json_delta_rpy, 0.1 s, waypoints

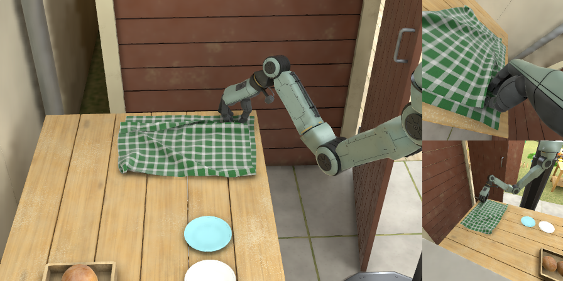R 509 -511 21, 0 -10 -99, 98 -18 2, 18, tips 20 36 149, 27 73 151, 5 73 150, -16 74 145. Camera 654 1113 1225, -3 -78 -62, -100 4 0

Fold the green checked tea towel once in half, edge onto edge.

{"arm": {"position": {"x": -0.4, "y": 0.1, "z": -1.5}, "rotation": {"roll": 0.1, "pitch": 0.2, "yaw": 0.0}, "grip": 0.04, "thumb": {"thumb_x": 0.0, "thumb_y": 6.4, "thumb_z": 0.0}, "index": {"index_x": 0.0, "index_y": -9.1, "index_z": -0.1}, "middle": {"middle_x": 0.0, "middle_y": -6.6, "middle_z": 0.0}, "ring": {"ring_x": 0.0, "ring_y": -6.6, "ring_z": 0.0}}}
